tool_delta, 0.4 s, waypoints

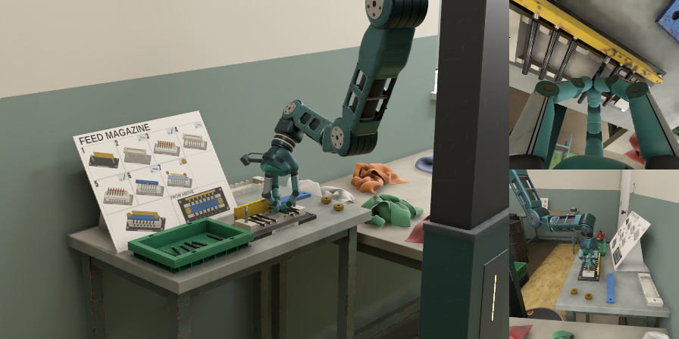R 62 659 2029, 0 100 -1, 71 0 71, 4, tips 0 -12 151, 8 5 150, -8 5 150. Base. Camera 707, 0 27 96, 100 0 0

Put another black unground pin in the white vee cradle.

R505500508500501500496t500503499i498499499m502499499 B500500499
